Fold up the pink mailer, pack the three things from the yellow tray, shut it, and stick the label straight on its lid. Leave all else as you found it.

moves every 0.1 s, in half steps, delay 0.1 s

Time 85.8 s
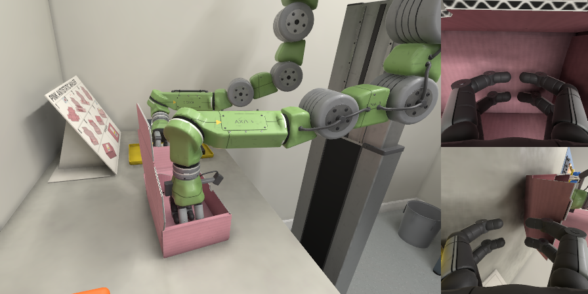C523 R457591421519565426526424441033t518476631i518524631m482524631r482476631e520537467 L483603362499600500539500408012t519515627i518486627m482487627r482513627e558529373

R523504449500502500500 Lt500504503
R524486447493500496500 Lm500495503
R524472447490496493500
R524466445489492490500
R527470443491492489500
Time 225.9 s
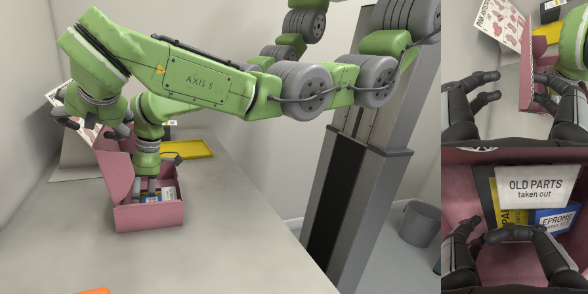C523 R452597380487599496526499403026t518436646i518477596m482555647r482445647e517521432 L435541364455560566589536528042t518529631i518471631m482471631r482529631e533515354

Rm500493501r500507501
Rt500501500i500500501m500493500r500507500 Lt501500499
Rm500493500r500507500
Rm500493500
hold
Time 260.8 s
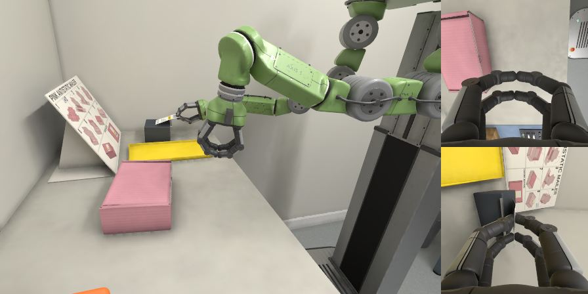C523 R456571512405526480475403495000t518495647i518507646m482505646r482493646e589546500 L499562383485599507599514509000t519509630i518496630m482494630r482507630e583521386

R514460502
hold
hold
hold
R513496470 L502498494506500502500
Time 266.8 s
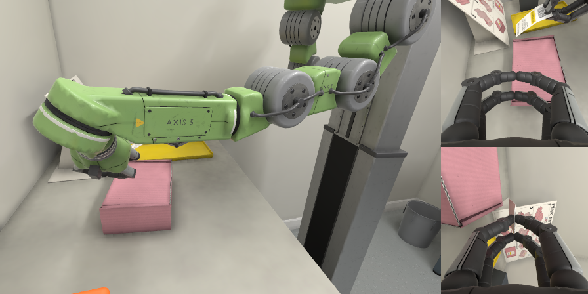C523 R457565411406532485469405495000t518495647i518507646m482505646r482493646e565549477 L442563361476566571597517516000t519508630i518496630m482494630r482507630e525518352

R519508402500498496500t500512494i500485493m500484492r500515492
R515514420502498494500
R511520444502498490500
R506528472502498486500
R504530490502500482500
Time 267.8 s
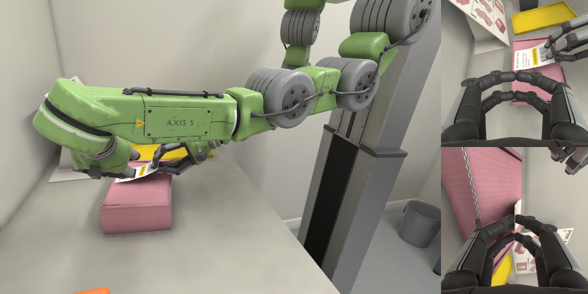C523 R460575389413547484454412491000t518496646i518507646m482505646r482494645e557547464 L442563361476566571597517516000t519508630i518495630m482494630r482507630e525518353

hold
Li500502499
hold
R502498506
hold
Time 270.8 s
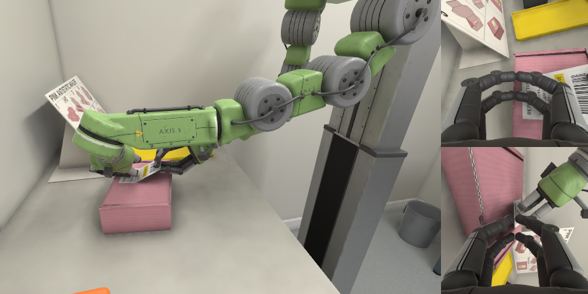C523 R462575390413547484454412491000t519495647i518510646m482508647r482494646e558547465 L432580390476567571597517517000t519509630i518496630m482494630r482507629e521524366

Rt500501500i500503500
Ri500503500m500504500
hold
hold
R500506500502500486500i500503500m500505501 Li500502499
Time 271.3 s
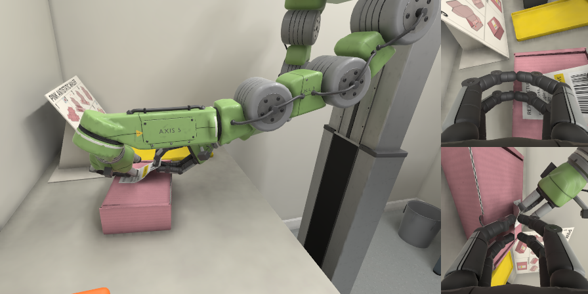C523 R462575390413547484454412491002t519495647i518513646m482513647r482493645e558547465 L432580390476567571597517517000t519509630i518496630m482494630r482507629e521524366

R500512500504500472500m500505501
R500512500506500464500i500503500m500505501
R502510500506500462500i500504500m500505501
R502506500506500462500i500504500m500505500
R502506502506500462500i500504500m500505500
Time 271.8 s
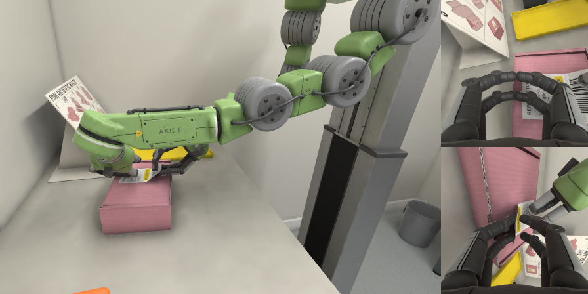C523 R463579390430571487431429487006t518496647i518518646m482519648r482493645e552542460 L432580390475567571597517517000t519509630i518496630m482494630r482507629e521524366

R502502502506500466500
R504500500506500470500
R508500502504500478500
R512500502502500486500
R514500504502500492500i500503500m500501500
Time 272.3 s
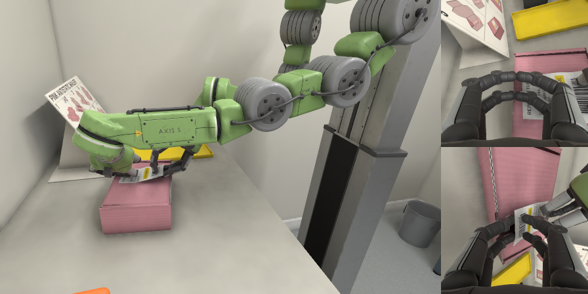C523 R464580390448585490416447484008t518497647i518520647m482523648r482496645e546536455 L432580390476567571597517517000t519509630i518496630m482494630r482508629e521524366

R514498504
R512498504
hold
Ri500501500
Ri500501500m500501499
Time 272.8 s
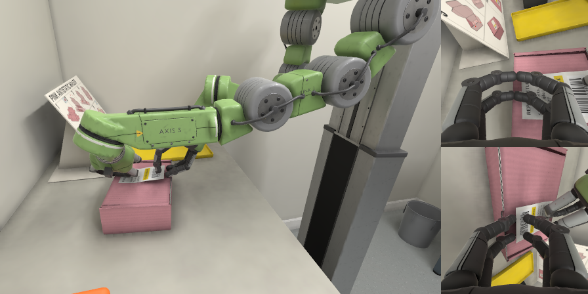C523 R466579391450586490416449484011t518496647i518523647m482524648r482494645e546536456 L432580390475566571597517517000t519509630i518496630m482493630r482506629e521524366

Ri500501500 L500500500500500500500r500499500
Ri500501500
hold
hold
R504498502
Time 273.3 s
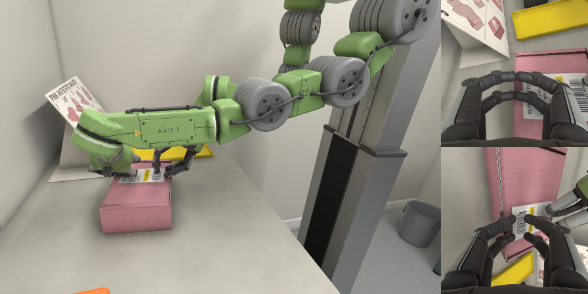C523 R466579391450586491416449484012t518496647i518524647m482524647r482494645e547536456 L432580390476567570597517517000t519509630i518496630m482494630r482507629e521524366

R506496502i500496500m500496500r500500502
R518490504498500504500i500495500m500495500r500501502
R526484508494498508500i500495500m500495500
R524482514488494504500i500495500m500495500r500503500
R512482520480490500500i500495500m500495500r500502500
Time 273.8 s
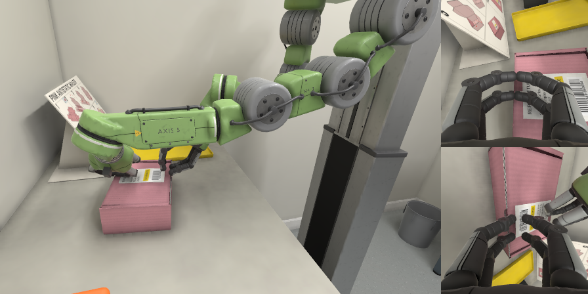C523 R470577392447584486418445484007t518496647i518519647m482519647r482495647e551538460 L432580390476567571597517517000t519509630i518496630m482494630r482507629e521524366

R500484524474484494500i500495500m500495500
R494486526470482490500i500495500m500494500
R490484526468480490500i500495500m500494500
R490486526468480490500i500495500m500494500
R488486524468482490500i500495500m500494500
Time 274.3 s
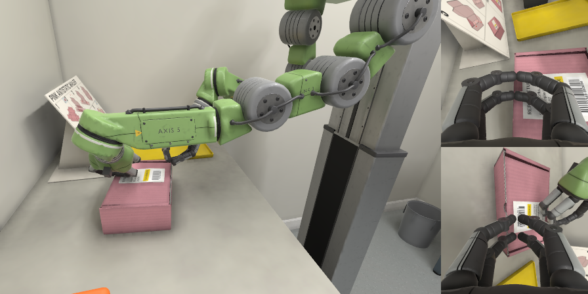C523 R469573397458580457416448485000t518496647i518512647m482512647r482496647e554540471 L432580390476567570597517517000t519509630i518496630m482494630r482507629e521524366

R488488524468482490500i500495500m500494500
R490488526468480490500i500494500m500494500
R488488526468480490500i500494499m500495499
R482492524472482490500t500506497i500492496m500491496r500509496
R470500522476486492500t500505497i500494496m500493496r500508496 Li500501499
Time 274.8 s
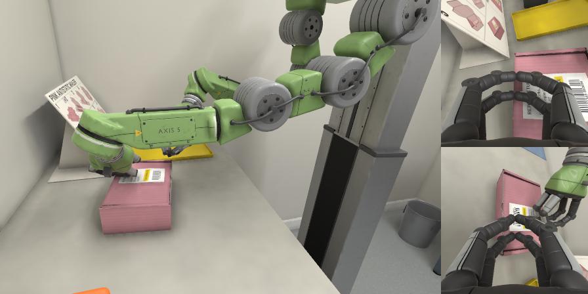C523 R465569403475567430414452485000t518495647i518508647m482507648r482494647e552541475 L432580390476567570597517517000t519509630i518496630m482494630r482507629e521524366

R452514518484490494500t500504498i500496498m500495497r500506497
R442528513t500504498i500495498m500494497r500506497
R458534510 Li500502499
R480534506
R496530502i500495498m500494498
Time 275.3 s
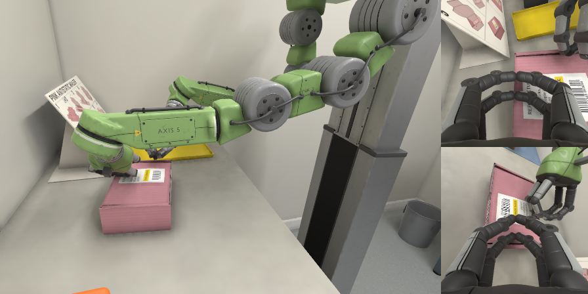C523 R454576406480562424413453484000t518496646i518508647m482507647r482495647e541541474 L432580390476567570597517517000t519509630i518495630m482494630r482507629e521524366

R500524500t500503499
R502514500
R502512502500500500500m500494497r500505498
Rt500503498m500494497r500504498
Rm500494497r500503498
Ri500496498 L504502502
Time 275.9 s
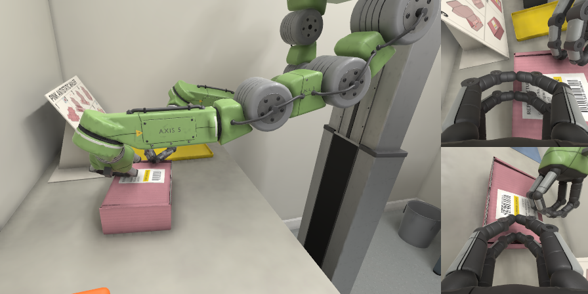C523 R454578405479562424413453485000t518496646i518508647m482508647r482497646e541542474 L432580390476567570597517517000t519509630i518495630m482494630r482506629e521524366

Rm500494497 L512502504
Rm500495497 L522504504
L528504506
Rm500495498r500502499 L530504506
Rr500502499 L530506506
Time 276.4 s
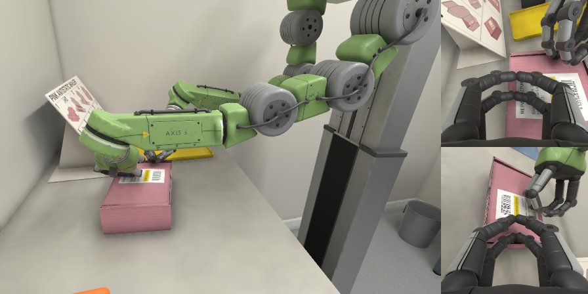C523 R454578405480562425413453485000t518496646i518508646m482509646r482497646e541542474 L436580390475567570597518517000t519509630i518495630m482493630r482506629e526529368

Rm500495498 L530506506m500502499
Rt500502499 L530506506i500503499
Rr500501499 L532508506
L532508508
L530508508502502500500m500502498r500501500
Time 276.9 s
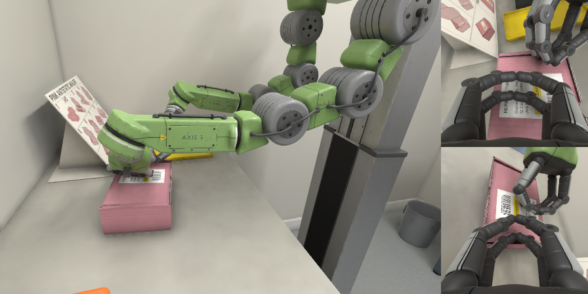C523 R454578405479562424413453485000t518495646i518508646m482509646r482497645e541542474 L443580392475567570597518517000t519509630i518496630m482493630r482505629e533534369

L530508508
Rm500496498 L532508506
L532508506m500502499
Rr500501499 L532510506r500502501
L532510508502500500500
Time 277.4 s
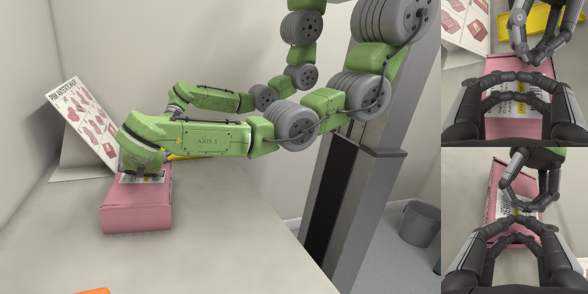C523 R454578405479562424413453485000t518495646i518508646m482509646r482497645e541542474 L450581393476566571597518517000t519509630i518496630m482492630r482504628e540537371

Rr500500499 L532510508
L530510506
L526512506
Lm500502499
L510510504
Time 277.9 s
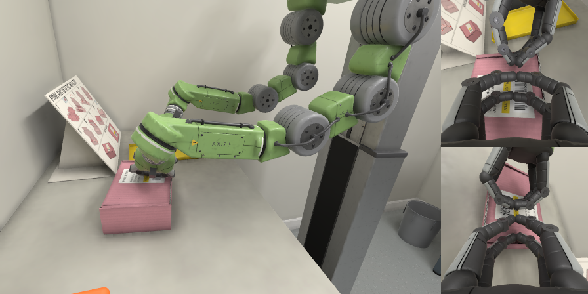C523 R454578405479562424413453485000t518495646i518508646m482509646r482497644e541542474 L457581394475566571597518517000t519509630i518496630m482492630r482504627e546539372

Li500502499
Rm500496499
R500500502
Rr500499500
Lr500503502
hold
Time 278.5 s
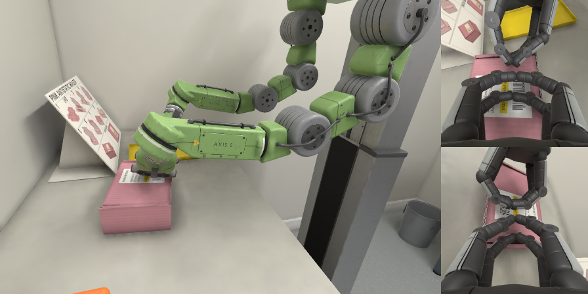C523 R454578405480562424413453485000t518495646i518508646m482509646r482496645e541541474 L457581394476566571597518517000t519509630i518496630m482491630r482504627e546539372

hold
R502500500r500501500
hold
Lm500502499
Ri500497498m500497498
Rt500501499m500498499 L506504502i500501499m500501499r500504502
Rt500495500i500503500m500504500r500494501 L508484496t500504500i500495500m500495500r500510503
R502494504t500486501i500511501m500513501r500484502 L510462484498500502500t500511501i500485501m500486501r500519503
R504480508502502500500t500482500i500515501m500517500r500479501 L510444466494498504500t500514501i500481501m500483501r500520502
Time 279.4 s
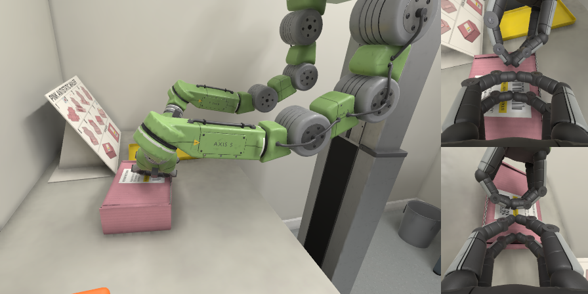C523 R454578405480562424413453484000t518493646i518509646m482510646r482495645e541541474 L457579393476566571597517517001t519510630i518494630m482490630r482509629e547539372

R506462516504504502500t500486500m500513500r500480501 L517444448488496502500r500514501
R508446526510506504500m500507500 L523450432484496502500i500492500m500494500r500506500
R506438536518510504500m500502500r500496500 L525458418482496504500
R506440546526512504500r500501500 L525464412480496504500m500501500r500499500
R505448552530516504500m500499500 L525466412478496504500
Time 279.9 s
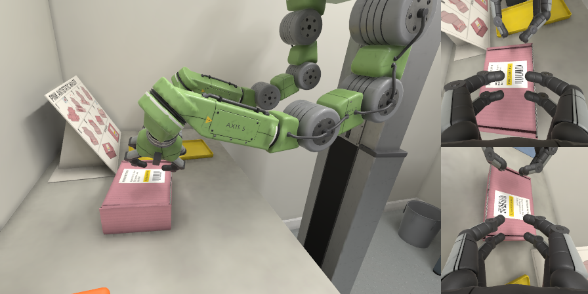C523 R455566412474569432413452485031t518477646i518523647m482525646r482474646e544537475 L462567376471574561596523518030t519523631i518477631m482475631r482525630e550534368

R505454556532516504500t500501500r500502500 L525466412478496504500r500499500
R505456554530516504500i500499500r500502500 L525466412478496502500t500499500m500501500r500499500
R506462548526514504500m500499500 L525466414478494502500m500501500r500499500
R506470536520510504500 L525468420478494504500i500501500m500501500r500499500
R504484520m500499501r500501501 L521474432482496502500m500501500r500499500
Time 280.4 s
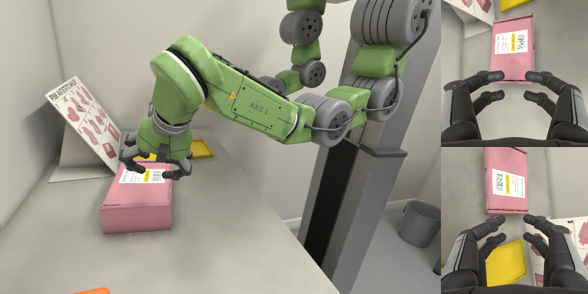C523 R455556426463582455413453485029t518477646i518523647m482523646r482477646e547533475 L468558352466583544594529517030t519523631i518477631m482476631r482524631e552529363

R502494506504502500500 L517478448486498502500m500501500r500499500
Rm500499500 L508488474
L504496494
R502500502
hold
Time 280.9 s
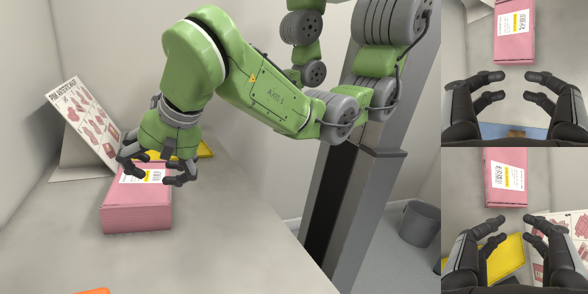C523 R455554427462583459413453485029t518477646i518522647m482522647r482477647e547532475 L470555343465586537594531516029t519522631i518478631m482477631r482523630e552528361

hold
hold
R504500500
hold
hold
R502500500 L480506524502500498500
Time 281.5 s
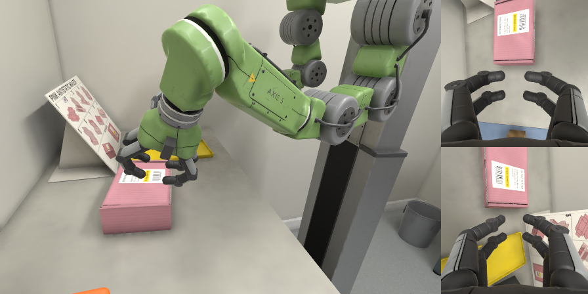C523 R456555427462583459413453485029t518477646i518522647m482522647r482477647e547532475 L470555343465586537594531516029t519522631i518478631m482477631r482523630e552528361

L460514548504500496500
L443522565504500494500
L437524573504502494500
L433526577506502494500
L433524577506500494500
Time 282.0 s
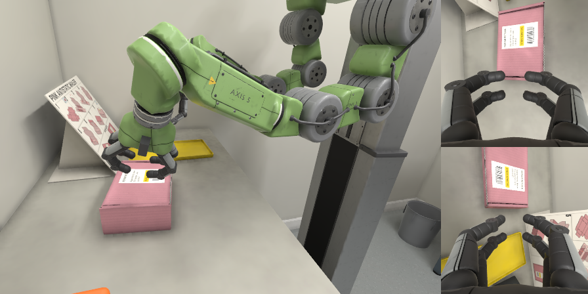C523 R456555427462583459413453485029t518477646i518522647m482522647r482477647e547532475 L456561359470586541595525516028t519522631i518478631m482477631r482523630e542527365

L433524577506500494500
L433524577506500496500
L435526575506500496500
L439528573504500496500
L449530568504500496500
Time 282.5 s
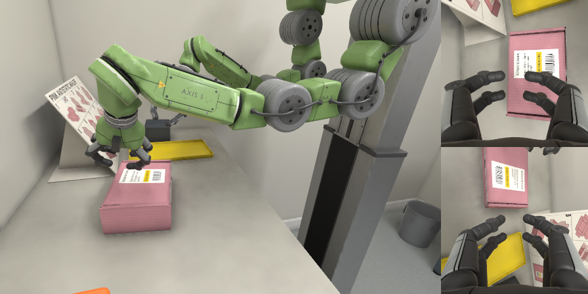C523 R456555427462583459413453485029t518477646i518522647m482522647r482477647e547532475 L439568379476585546597519517028t519522631i518478631m482477631r482523630e528524369

L463536560
L476538548
L486540536
L494534520500500502500
L500530510
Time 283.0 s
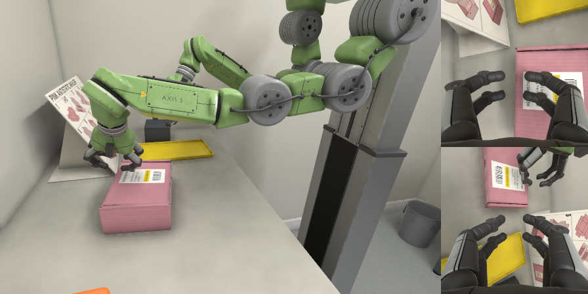C523 R456555427462583459413453485029t518477646i518522647m482522647r482477647e547532475 L432578390477585547597517517028t519522631i518478631m482477631r482523630e523524374

L502522504
L502518502
L502510500
hold
Lr500501502
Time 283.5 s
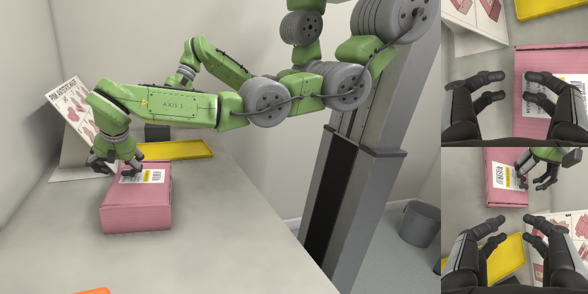C523 R456555427462583459413453485029t518477646i518522647m482522647r482477647e547532475 L432581391476585547597518517028t519522631i518478631m482477631r482522629e523525374

L502508498
L504504498r500501503
L508484490
L514460480500500502500r500501503
L526444462498500504500
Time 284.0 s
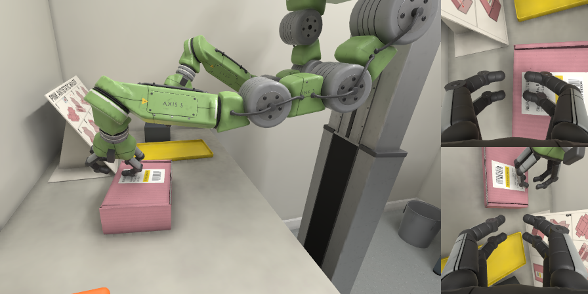C523 R455555427462583459413453485029t518477646i518522647m482522647r482477647e547532475 L432577389476585546597518517028t519522631i518478631m482477631r482523632e524525373

L543444446496500504500r500500499
L557452433496500504500r500499499
L563462425496500506500
L565468421496500506500
L565468419496500504500
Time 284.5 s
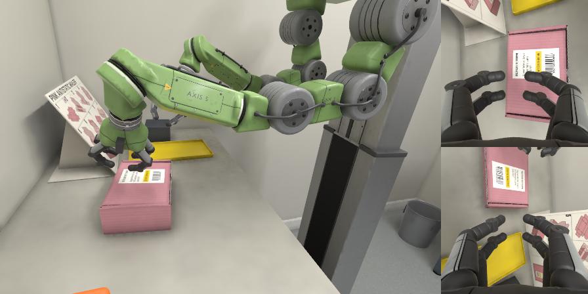C523 R456555427462583458413453485029t518477646i518522647m482522647r482477647e547532475 L446566371471586543596524517028t519522631i518478631m482477631r482522631e536527368

L565468419494500504500
L565468419494498506500
L567468421494498506500
L565468423496500504500
L557472431496500504500
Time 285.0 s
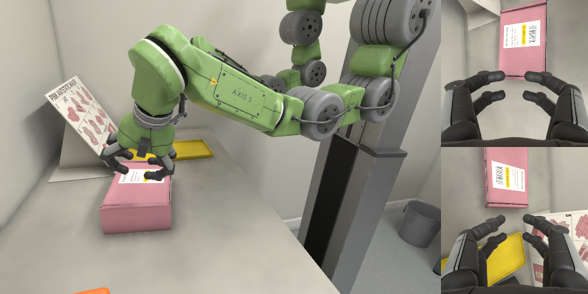C523 R456555427462583459413453485029t518477646i518522647m482522647r482477647e547532475 L462558350466586539594530517028t519522631i518478631m482477631r482522631e547527363

L547476444496500502500
L528486468
L510494490498500500500
hold
hold
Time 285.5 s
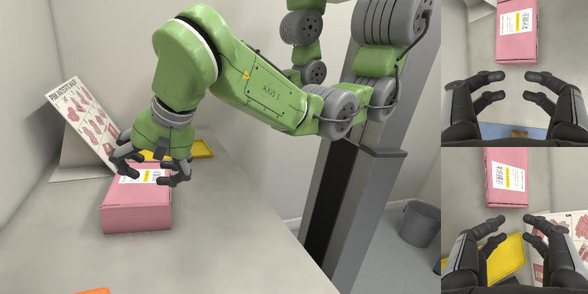C523 R456555427462583459413453485029t518477646i518522647m482522647r482477647e547532475 L468555342465586537594531516028t519522631i518478631m482477631r482522631e551525361

hold
hold
hold
hold
hold
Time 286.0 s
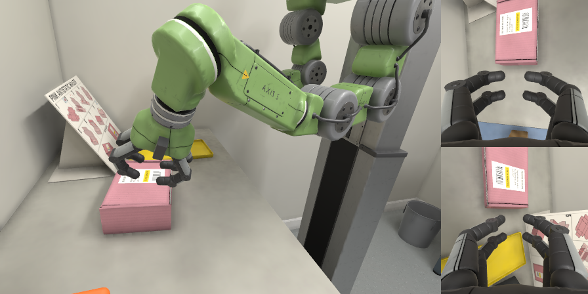C523 R456555427462583459413453485029t518477646i518522647m482522647r482477647e547532475 L468555342465586537594531516028t519522631i518478631m482477631r482522631e551525361

hold
hold
hold
hold
hold
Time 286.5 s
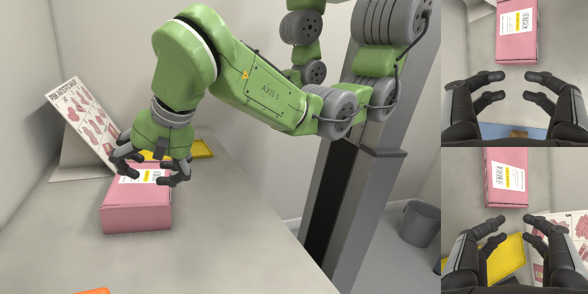C523 R456555427462583459413453485029t518477646i518522647m482522647r482477647e547532475 L468555342465586537594531516028t519522631i518478631m482477631r482522631e551525361

done
